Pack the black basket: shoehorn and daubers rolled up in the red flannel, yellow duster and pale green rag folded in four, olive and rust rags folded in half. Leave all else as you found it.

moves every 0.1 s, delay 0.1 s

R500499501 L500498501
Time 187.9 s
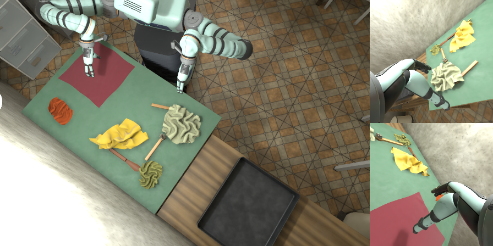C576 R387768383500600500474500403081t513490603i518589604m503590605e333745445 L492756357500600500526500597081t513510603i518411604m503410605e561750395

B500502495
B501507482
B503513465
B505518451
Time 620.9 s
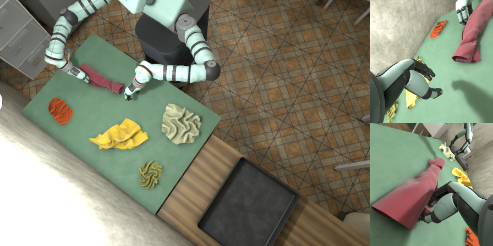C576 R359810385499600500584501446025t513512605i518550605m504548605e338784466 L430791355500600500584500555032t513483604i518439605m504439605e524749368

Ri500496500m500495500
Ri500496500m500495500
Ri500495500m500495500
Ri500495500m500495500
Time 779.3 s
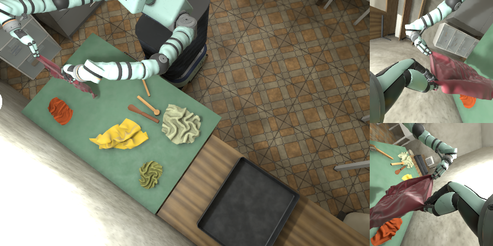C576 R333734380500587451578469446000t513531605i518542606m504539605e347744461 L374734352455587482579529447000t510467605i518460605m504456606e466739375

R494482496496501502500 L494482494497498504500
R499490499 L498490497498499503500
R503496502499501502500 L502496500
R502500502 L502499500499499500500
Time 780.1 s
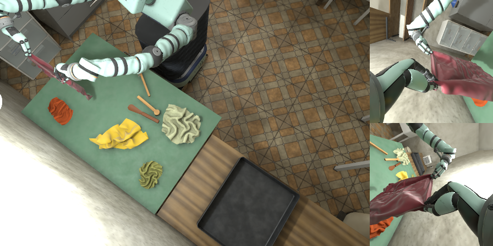C576 R331729378498585448579469447000t513532605i518542606m504539605e355734457 L372729350452585478579531447000t509467604i518460605m504456606e461736380

hold
R503500503
hold
hold
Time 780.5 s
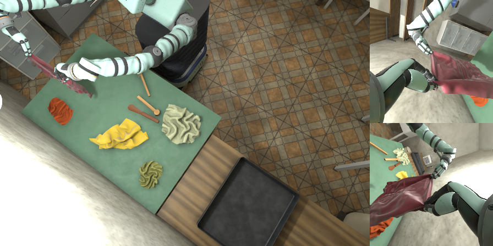C576 R331729378498585448579469447000t513532605i518542606m504539605e355734457 L372729350452585478579531447000t509467604i518460605m504456606e461736380

hold
hold
hold
hold
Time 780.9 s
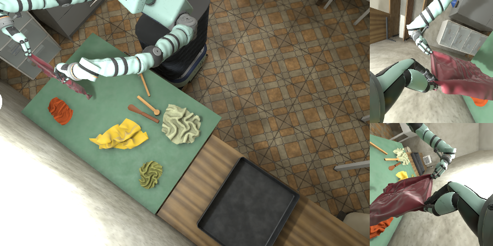C576 R331729378498585447579469447000t513532605i518542606m504539605e355734457 L372729350452585478579531447000t509467604i518460605m504456606e461736380

hold
hold
hold
hold
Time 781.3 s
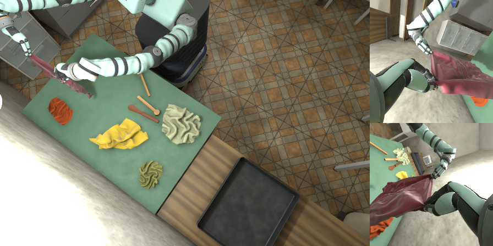C576 R331729378498585447579469447000t513532605i518542606m504539605e355734457 L372729350452585478579531447000t509467604i518460605m504456606e461736380

hold
hold
hold
hold
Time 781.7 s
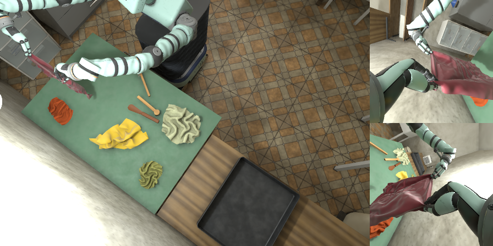C576 R331729378498585447579469447000t513532605i518542606m504539605e355734457 L372729350452585478579531447000t509467604i518460605m504456606e461736380

hold
R503502502e505498496 L503501500
R500509498501501501500e510497493 L499508496499500500500
R498517495501501502500e497511494 L497517493498500499500
R500521498502501503500 L499522497498500497500
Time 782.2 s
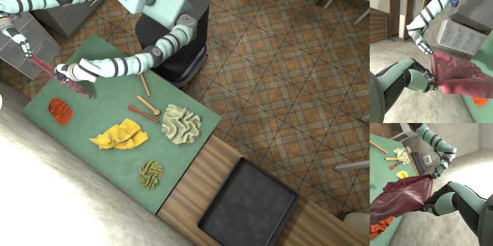C576 R330732376497585448579470446000t513532605i518542606m504539605e356734456 L371732348452585477579530447000t509467604i518460605m504456606e460738379

R503525505504502502500 L503525505500500495500e509513487
R509523514504501501500 L509523513501500495500
R514520520504500500500e476536516 L515520518501501495500
R516519521505500499500e482528516 L517519520502501495500
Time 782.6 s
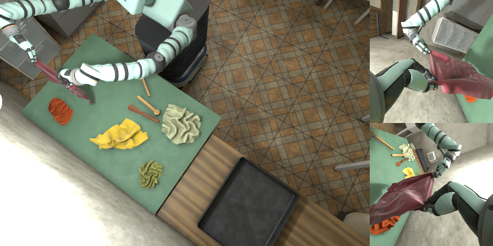C576 R332743379493588453578476443000t513532605i518542606m504539605e341753464 L372743350458588477581525447000t509467604i518460605m504456606e469743372

R515520521506500499500 L516520520503501495500
R514521520506499499500 L514521519503501495500
R513520519505499499500 L513521518503501495500
R514520519505499499500 L514521518503501495500
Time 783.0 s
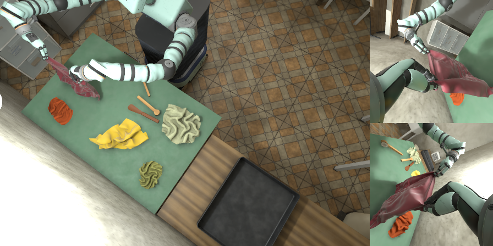C576 R338752387493591460578479441000t513532605i518542606m504539605e335761473 L378752359464591480582521446000t509467604i518460605m504456606e477747367

R514520519506499499500 L515520519502501495500
R514520519506499499500 L515520519502500495500
R514520520506499499500 L514520518503500495500
R514520520505499499500 L514520518503501495500
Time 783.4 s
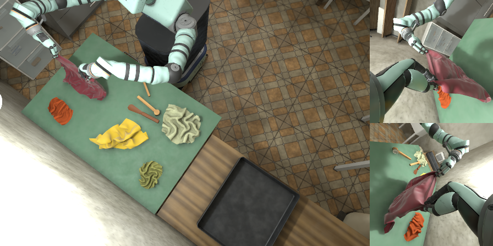C576 R343761395495594466578483440000t513532605i518542606m504539605e331766481 L384761367470594483583517447000t509467604i518460605m504456606e484749365

R514520519505499499500 L514521518502501495500
R514520519505499500500 L514521518502501495500
R514520519505499500500 L514521519502501495500
R513521519505499500500 L514521518502501496500
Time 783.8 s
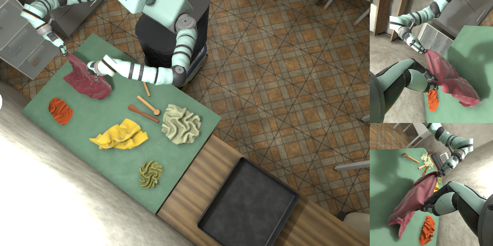C576 R349771403495596472579487440000t513532605i518542606m504539605e329771489 L389771375476596486583513446000t509467604i518460605m504456606e489752363

R513521519504499500500 L514521518502500496500
R514520519504499500500 L514521518501500496500
R514520520504499499500 L514521518501501496500
R513521520504499500500 L514521518502501496500
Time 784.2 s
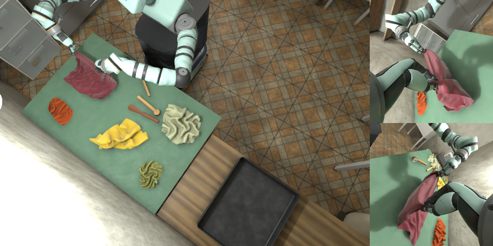C576 R355781412496598478580490440000t513532605i518542606m504539605e328774497 L396782383481598488583509446000t509467604i518460605m504456606e493754362

R513521519504500500500 L514521518502500496500e506503499
R514520519505500500500 L515521518501500496500
R514520520505499500500 L515520519501501496500
R514520520504499500500 L515520519502501496500
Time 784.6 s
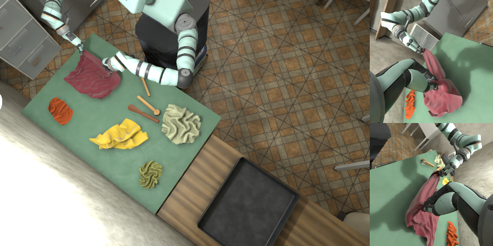C576 R360790419496598483580493440000t513532605i518542606m504539605e328776505 L401790390486598490584506446000t509467605i518460605m504456606e496755362

R514519521504499500500 L515519519502501496500
R515517522505499499500 L515517521502501496500
R516516523505499499500 L516517521502501496500
R516516522504498499500 L517517521502501496500
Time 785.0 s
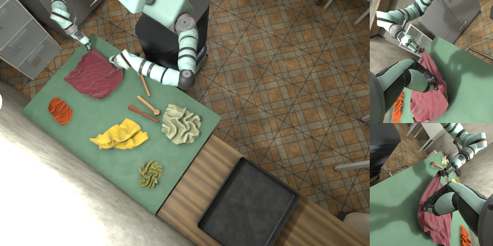C576 R366798427497599489580496440000t513532605i518543606m504539605e328777512 L406798399491599493583504445000t509467605i518460605m504456606e497757362

R515516522504498499500 L516516521502501496500
R514515521505499500500 L515514519502501497500
R513512518504499500500 L513513517502501497500
R511510515503499500500 L511511514501501497500
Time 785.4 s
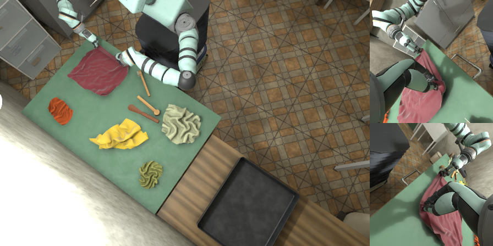C576 R372805436497600494581499442000t513532605i518543606m504539605e329776518 L412805407495600495582502443000t509467605i518460605m504456606e498759361

R509508513503499500500 L509508512501501497500
R506504509 L506504507
L504501503
R501499502
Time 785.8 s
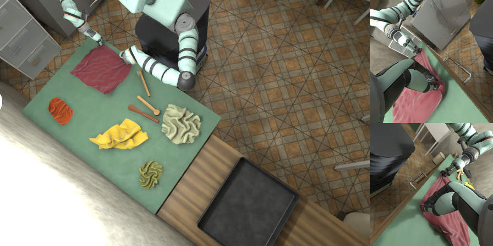C576 R375808440498600496582500443000t513532605i518543606m504539605e329776520 L415808411498600497582500443000t509467605i518460605m504456606e497760361

hold
hold
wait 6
R502498504506500496500 L504499503505500496500
R503497506511500492500 L505498504511500492500
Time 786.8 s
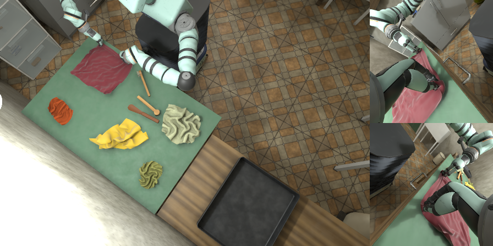C576 R375808440500600500582500442000t513532605i518543606m504539605e329776519 L416808412500600500582500443000t509467605i518460605m504456606e497760361

R503497506513500491500 L505497504513500491500
R504497507513500491500 L506497505513500491500
R505498509512500492500 L507499507512500492500
R506500510510500494500 L508500508510500493500
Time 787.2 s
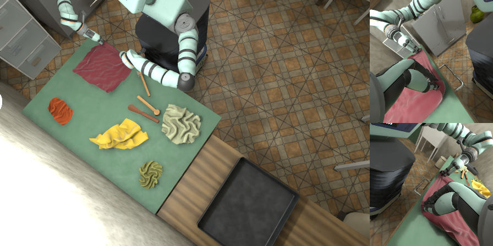C576 R377808443514597518582499442000t513532605i518543606m504539606e329776515 L418808415512598519582501443000t509467605i518461605m504456606e496763361

R506501510508500495500 L509501508508500494500
R506502511507499496500 L508502508506500495500
R504501508505499498500 L506502505504500497500
R502500504502500499500
